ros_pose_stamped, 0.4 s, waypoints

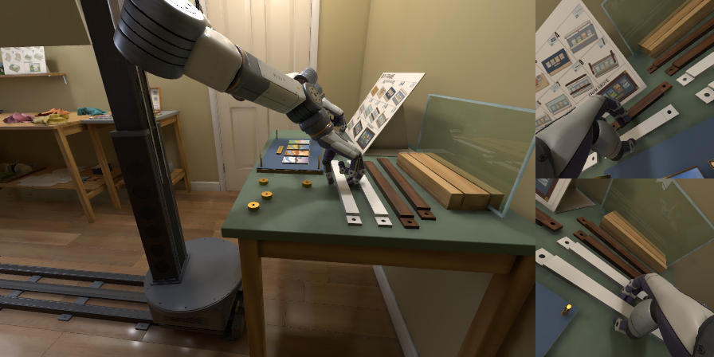R 519 -322 817, 0 0 -100, 98 -20 0, 32, tips 15 23 124, 24 70 125, 6 70 125, -10 41 65, -22 39 60. L 593 4 857, 0 0 -100, -98 19 0, 32, tips 15 -23 124, 24 -70 126, 6 -70 125, -10 -41 66, -21 -39 59. Base. Camera 299 -889 1078, 5 92 -40, 100 -6 -3
right_pose: {position: {x: 0.5190, y: -0.3225, z: 0.8166}, orientation: {x: -0.774, y: -0.633, z: 0.001, w: 0.003}}
right_gripper: {position: 0.0319}
right_thumb: {thumb_x: 0.0153, thumb_y: 0.0235, thumb_z: 0.1241}
right_index: {index_x: 0.0237, index_y: 0.0704, index_z: 0.1250}
right_middle: {middle_x: 0.0061, middle_y: 0.0704, middle_z: 0.1254}
right_ring: {ring_x: -0.0102, ring_y: 0.0407, ring_z: 0.0655}
right_little: {little_x: -0.0217, little_y: 0.0393, little_z: 0.0596}
left_pose: {position: {x: 0.5934, y: 0.0039, z: 0.8567}, orientation: {x: 0.635, y: -0.772, z: 0.001, w: 0.000}}
left_gripper: {position: 0.0320}
left_thumb: {thumb_x: 0.0149, thumb_y: -0.0234, thumb_z: 0.1243}
left_index: {index_x: 0.0240, index_y: -0.0703, index_z: 0.1258}
left_middle: {middle_x: 0.0063, middle_y: -0.0704, middle_z: 0.1255}
left_ring: {ring_x: -0.0099, ring_y: -0.0405, ring_z: 0.0661}
left_little: {little_x: -0.0212, little_y: -0.0387, little_z: 0.0592}
base: {forward: 0.0000, left: 0.0000, turn_left: 0.000}

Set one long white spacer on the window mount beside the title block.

right_pose: {position: {x: 0.5190, y: -0.3226, z: 0.8166}, orientation: {x: -0.774, y: -0.633, z: 0.000, w: 0.003}}
right_gripper: {position: 0.0227}
right_thumb: {thumb_x: 0.0153, thumb_y: 0.0285, thumb_z: 0.1241}
right_index: {index_x: 0.0237, index_y: 0.0664, index_z: 0.1250}
right_middle: {middle_x: 0.0061, middle_y: 0.0654, middle_z: 0.1254}
right_ring: {ring_x: -0.0102, ring_y: 0.0408, ring_z: 0.0648}
right_little: {little_x: -0.0215, little_y: 0.0395, little_z: 0.0596}
left_pose: {position: {x: 0.5934, y: 0.0037, z: 0.8432}, orientation: {x: 0.632, y: -0.775, z: 0.001, w: 0.000}}
left_thumb: {thumb_x: 0.0150, thumb_y: -0.0231, thumb_z: 0.1251}
left_middle: {middle_x: 0.0063, middle_y: -0.0705, middle_z: 0.1254}
left_ring: {ring_x: -0.0099, ring_y: -0.0406, ring_z: 0.0656}
left_little: {little_x: -0.0206, little_y: -0.0388, little_z: 0.0585}
